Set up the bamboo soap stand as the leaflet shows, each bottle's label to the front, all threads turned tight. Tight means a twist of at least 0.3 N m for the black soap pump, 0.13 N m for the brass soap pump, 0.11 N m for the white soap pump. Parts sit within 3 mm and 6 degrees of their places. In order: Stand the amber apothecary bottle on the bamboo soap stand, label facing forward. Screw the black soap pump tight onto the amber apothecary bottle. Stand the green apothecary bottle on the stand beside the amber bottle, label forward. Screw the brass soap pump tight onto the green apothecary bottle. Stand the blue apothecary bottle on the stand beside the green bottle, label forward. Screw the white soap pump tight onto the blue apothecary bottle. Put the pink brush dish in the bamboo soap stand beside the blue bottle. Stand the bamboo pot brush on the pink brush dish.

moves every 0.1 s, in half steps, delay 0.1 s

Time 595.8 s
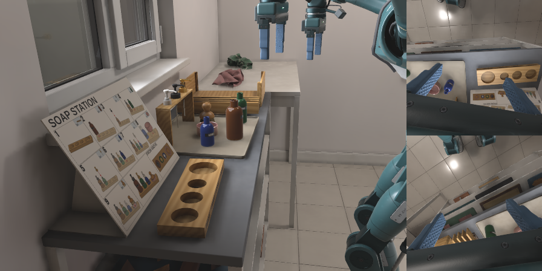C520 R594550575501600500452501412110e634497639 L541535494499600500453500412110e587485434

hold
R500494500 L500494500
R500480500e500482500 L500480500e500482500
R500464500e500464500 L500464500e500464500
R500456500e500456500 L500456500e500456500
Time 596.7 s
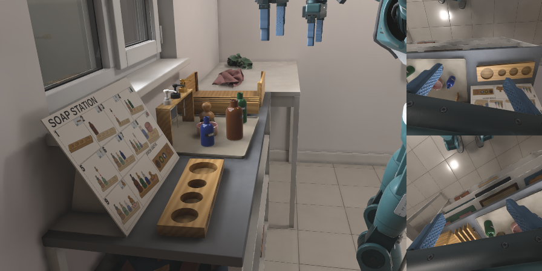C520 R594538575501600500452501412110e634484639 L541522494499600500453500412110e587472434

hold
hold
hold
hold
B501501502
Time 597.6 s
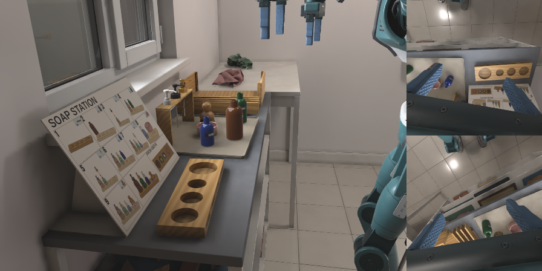C520 R590538572500600500455500411110e626484635 L540522489499600500456500410110e587472429

B514522538
B517526545
B519529550
B520531555
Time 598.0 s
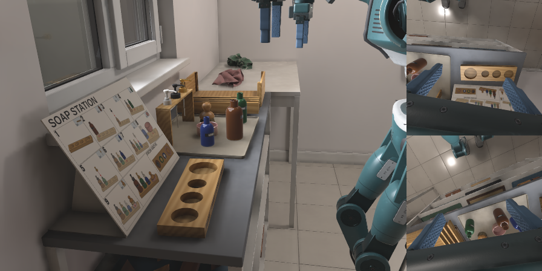C520 R574538556501600500467500406110e600484622 L536522467499600500467500406110e590472412

B521534559
B523537563
B524538565
B524538566
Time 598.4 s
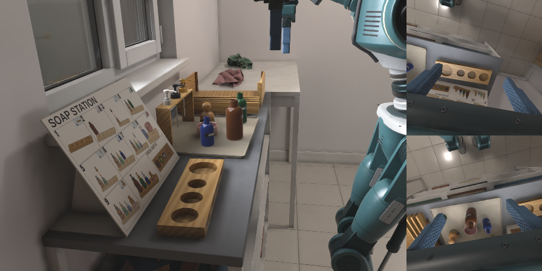C520 R556538528501600501485501401110e568484598 L534522434499600500485500401110e598472390

B524538567
B524538566
B523537564
B523536563
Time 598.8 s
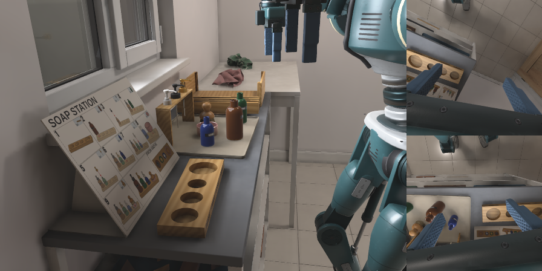C520 R541538495501600501505501400110e540484566 L539522398499600500505500400110e611472368

B522534560
B520531554
B518529549
B516524543
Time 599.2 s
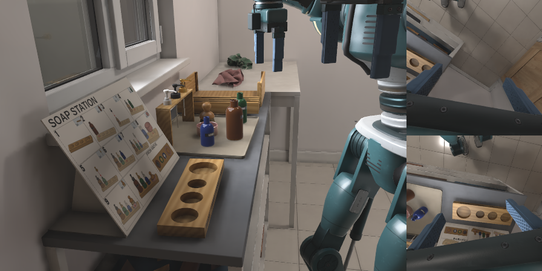C520 R535538463500600501523501403110e521484534 L550522368499600500523500403110e625472352

B514521537
B511517530
B508512522
B506508514
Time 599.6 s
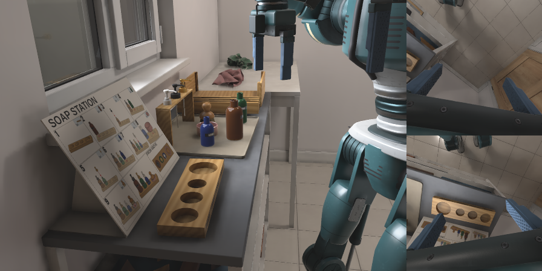C520 R534538444500600501533501406110e513484516 L559522351499600500533500406110e634472344

B503504506
hold
hold
hold
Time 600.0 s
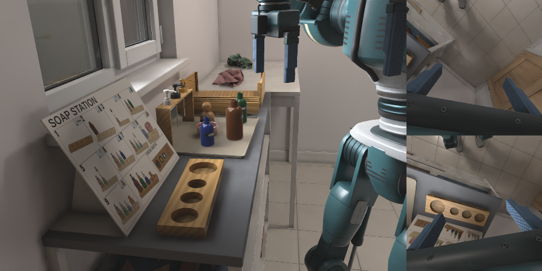C520 R533538441500600501535501406110e513484514 L560522349499600500535500406110e635472343

hold
hold
hold
hold
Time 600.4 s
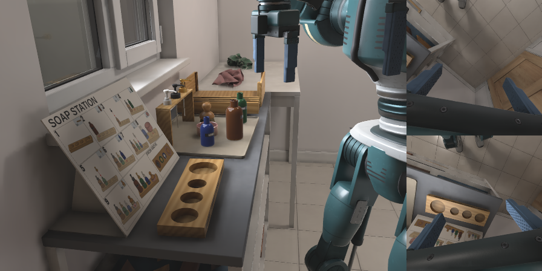C520 R534538442500600501535501406110e513484514 L560522349499600500535500406110e635472343

hold
L500502500501500501500
L497508500504502504500e504504499
L494514503510504507500e510506499
L491520505514504512500e516510496
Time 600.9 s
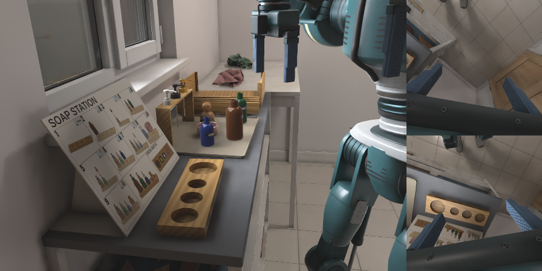C520 R534538442500600501535501406110e513485514 L560524349496600503533504406110e636473343

L489524505518504516500e520516495
L486528505521506519500e523520495
L483530508522506523500e524524493
L477532511525506529500e528530492
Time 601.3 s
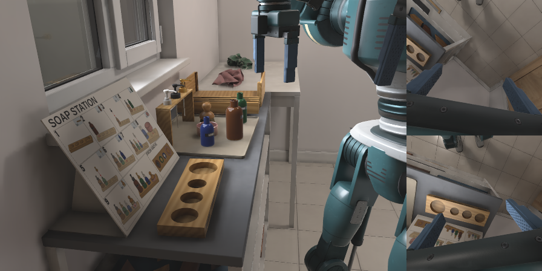C520 R534538441500600501535501406110e513485514 L556530350483597519528523407110e641477342

L472534511525504534500e528534492
L467534509525502537500e527538491
L462532509525498540500e527542491
L457534508526492542500e523552489
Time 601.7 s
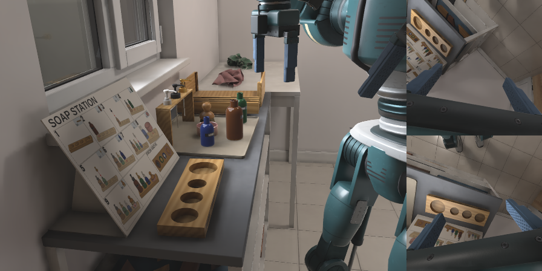C520 R534538441500600501535501406110e513484514 L549538353458583537516547413110e647485340

L452544505532480539500e517568486
L443560502540464530500e505588482
L439574503551452518500e496608482
L440582510561448505500e486614486
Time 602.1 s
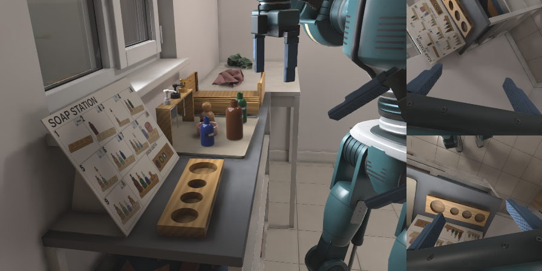C520 R534538441500600501535501406110e512484514 L537551354431557544521574436110e649505336

L443580516564448497500e482608495
L447580523567448491500e479606504
L451576527569452491500e480608514
L457572533568456493500e481602521
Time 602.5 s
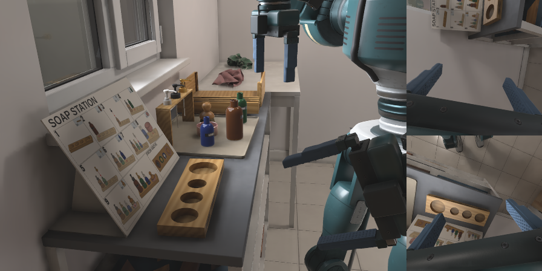C520 R533538442500600501535501406110e513484514 L525568359417539540539592491110e644529337

L461568540564460491500e481592527
L464560543561464491500e480584531
L468554545560468493500e481578535
L474548545555472494500e484568535
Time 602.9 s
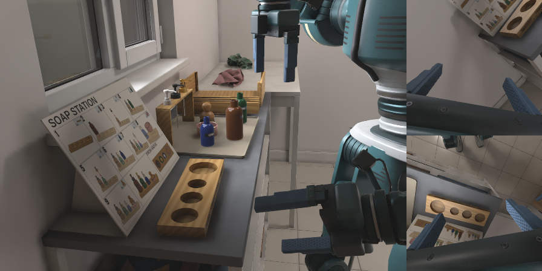C520 R533538442500600501535501406110e513484514 L517582368409526532539580545110e640548344

L478540543548476495500e485560534
L482532542541480497500e487550532
L485526537535484496500
L488520531528488498500
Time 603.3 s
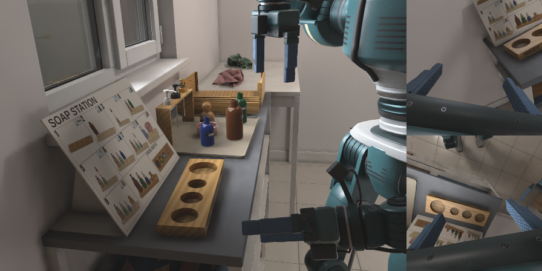C520 R534538442500600501535501406110e513484514 L512589378405520525532559574110e637560351

L491512522521490499500
L496508513513494499500
L498504507
L500502503501500499500
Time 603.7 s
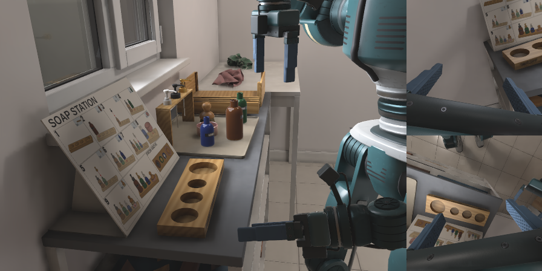C520 R534538442500600501535501406110e513484514 L511591381404518522529551581110e636564354

hold
hold
R498504516 L490508530513494499492
R497510534500502500494 L478518563527486499480
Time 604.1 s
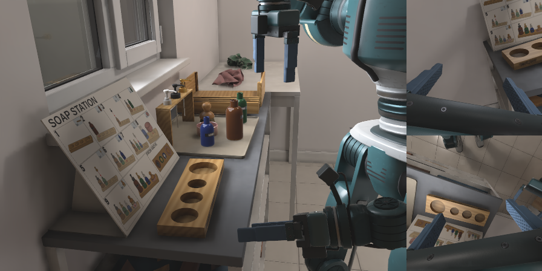C520 R533538443500600501535501406110e512485515 L510592384404518521527547584109e635565355

R493518562500504500500 L473518590535482499500
R490524588500506500492 L474516606538482499478
R488528606500508500500 L477506614540482498500
R487530613500508500495e520526622 L479500617540484498488
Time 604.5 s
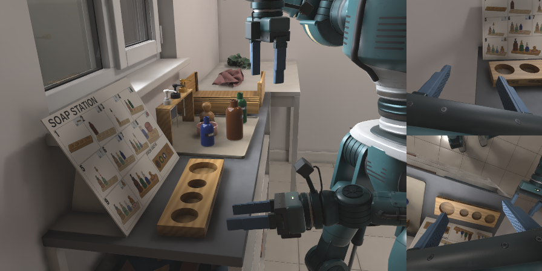C520 R531543460500600500530500405098e513489534 L504595406402514513515521597078e628578371

R488530614500508500500e535526622 L485492606535488499500
R488530614500508500494e547534621 L491488586528490501500
R488530614501508499500e560540620 L495490549514494500500
R487530613503508500494e571542614
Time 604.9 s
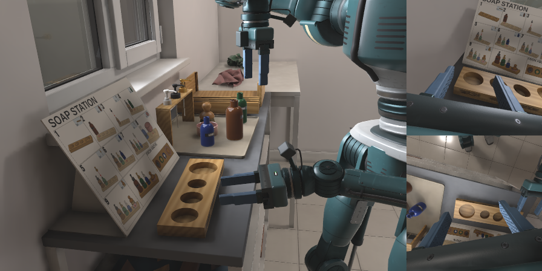C520 R528550486500600499524499403087e523497561 L502593424401512508508500600070e625585388

R488530614503508500500e587544608
R487532616501508501494 L501500499
R485532617501508501500
R485530617503508500495
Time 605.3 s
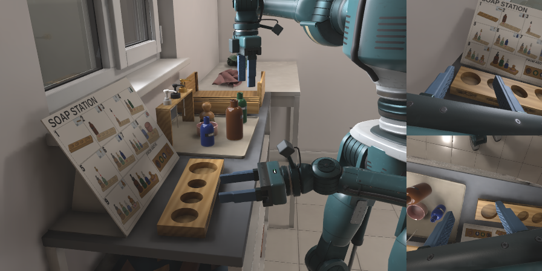C520 R525557511500600499518500402075e546507584 L502593425401512508508500600070e625585388

R487530613501508499500
R487530616501508501494
R485530617501508501500e608530526
R485530617503508500494e596526516 Le503502509
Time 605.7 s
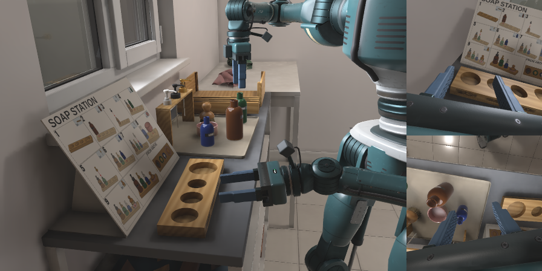C520 R523564536500600499512499401064e572515594 L502593424401512508508501600070e625585388

R487532607503508500500e576518507
R488532595501508501500e561510503
R490530565501506501500e537508501
R492524535e513504499
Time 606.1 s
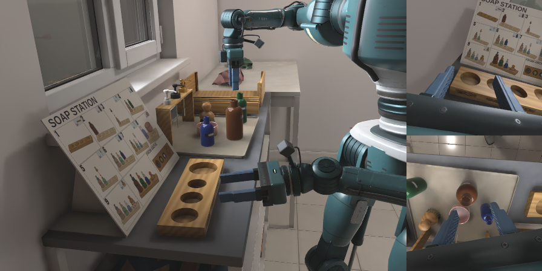C520 R521571556500600499507499400058e586518595 L502593425401512508508500600070e625586389

R496514513e503498500
hold
hold
R500498500
